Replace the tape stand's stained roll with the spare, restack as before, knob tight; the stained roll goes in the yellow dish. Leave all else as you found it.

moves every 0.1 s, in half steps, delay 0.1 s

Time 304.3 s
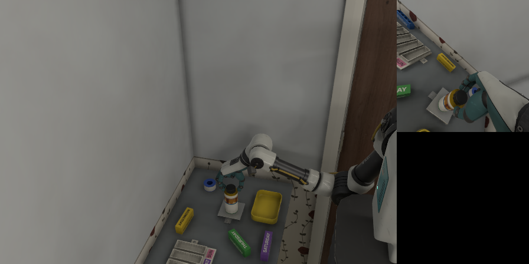C535 R509753515500600499405500533043t515518624i524575625m506576625r490540566l478539559e601726474

R499498496502620499500
R499498496502620499500
R499498496501620498500
R499498498501620498500
R499498498501622498500
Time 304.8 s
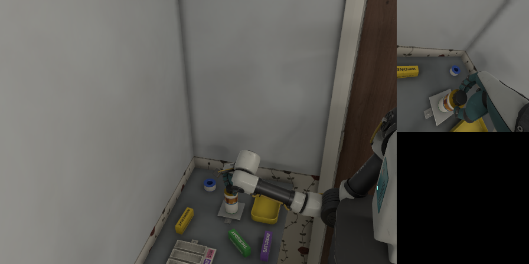C535 R509753515499600499477500597043t515518624i524575625m506576625r490540566l478539559e585724456

R499498498499620498500
R499494496499620498500
R501494498499618498500
R503492497501584498500
R504492499500542500500
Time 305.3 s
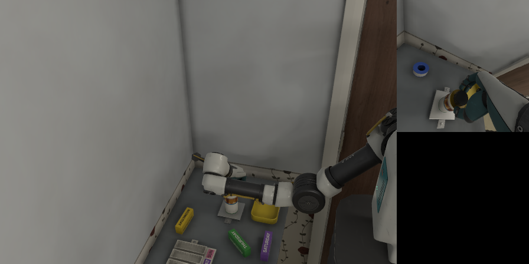C535 R509754515500600500570500571043t515518624i524575625m506576625r490540566l478539559e563709461

hold
hold
hold
Rt500509500i500491500m500491500
R499498498500498500500t500504500i500498500m500498500
